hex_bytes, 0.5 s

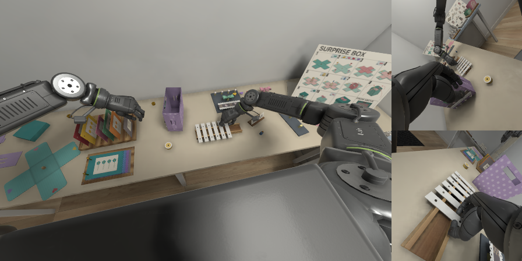R 167 607 380, 0 100 0, -98 0 -19, 8, tips 14 25 91, 15 53 92, 5 36 62, -8 34 56, -18 33 50. L -228 415 293, 12 98 13, -99 12 -4, 11, tips 12 -27 104, 20 -52 105, 5 -51 105, -8 -34 55, -18 -33 50. Base. Head -12 60. Camera 1419, 0 87 50, 100 0 0

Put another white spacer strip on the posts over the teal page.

800800800800800800FFF80A8487EB8097C27EC8018017AF8018027CD8037FD7CA800800800800800800DB4800800800800800800800800800800800800800800800800800800800800
